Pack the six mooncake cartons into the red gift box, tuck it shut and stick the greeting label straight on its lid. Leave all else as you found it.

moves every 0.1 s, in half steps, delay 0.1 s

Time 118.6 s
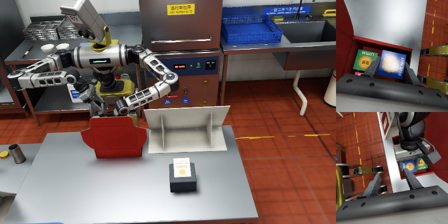C538 R398715547550587500501500400063e298672551 L402753528450587500499500600060e492691561

L503536501
L500534500
L498520501
hold
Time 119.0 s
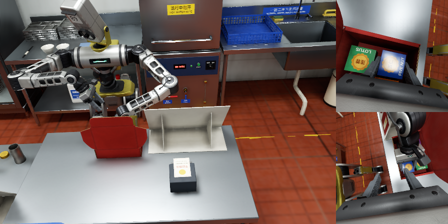C538 R398715547550587500501500400063e298672551 L402761528450587500499500600060e491695562

hold
L500500500500500500510
L502500499500500500504
R496498500 L500496500
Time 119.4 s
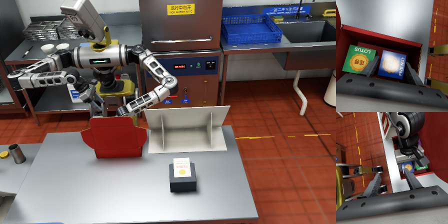C538 R398715547550587500501500400063e298672551 L402761528450587499499500600069e491695562

R478496500501502497500 L500472500
R457496496501506497500 L500442500
R437498498501506497500 L500416504
R428502499499504498500 L504402507501500502500
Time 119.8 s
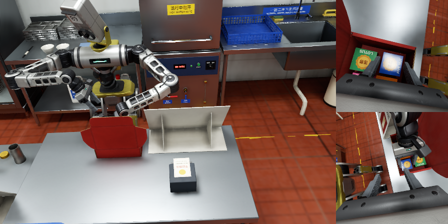C538 R389714546551586499498500400063e289673557 L402749528450587499499500600064e493690562

R435504499499498503500 L520400509499498510500e538456523
R450502499500492504500 L535406511499496520500
R472502501 L552418507499496529500
R491502501501496502500 L558432508499496532500
